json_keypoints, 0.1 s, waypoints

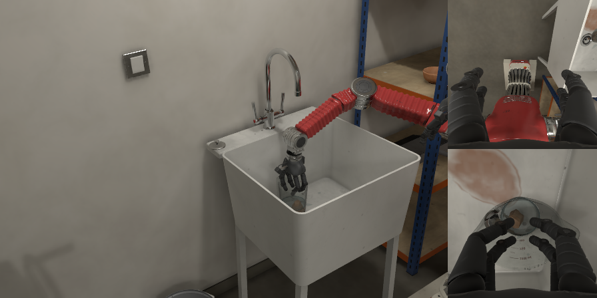R 586 -582 120, 1 -6 -100, 8 -100 6, 24, tips 19 -20 147, 18 20 147, -18 20 147, -18 -20 146. L 471 -28 511, 0 0 -100, 0 -100 0, 126, tips 18 74 147, 18 -74 147, -18 -74 147, -18 74 147. Camera 1497 595 1149, -41 -77 -49, -86 50 -9
{"right": {"points": [585.2, -575.5, 240.2, 584.5, -560.1, 119.2, 587.9, -604.1, 121.6], "thumb": [18.8, -20.1, 146.6], "index": [18.4, 20.1, 146.8], "middle": [-18.4, 19.7, 146.6], "ring": [-18.4, -19.6, 146.1]}, "left": {"points": [471.7, -28.0, 631.3, 471.0, -101.1, 511.3, 471.2, 45.0, 511.3], "thumb": [18.4, 74.0, 146.6], "index": [18.4, -74.0, 146.6], "middle": [-18.4, -74.0, 146.6], "ring": [-18.4, 74.1, 146.5]}}

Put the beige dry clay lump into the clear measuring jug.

{"right": {"points": [585.4, -575.3, 241.5, 583.9, -559.2, 120.4, 587.6, -605.5, 123.1], "thumb": [18.8, -21.3, 146.8], "index": [18.4, 22.2, 146.7], "middle": [-18.4, 22.2, 146.6], "ring": [-18.4, -21.7, 147.1]}, "left": {"points": [470.8, -28.0, 631.7, 470.7, -101.1, 511.7, 470.7, 45.0, 511.6]}}
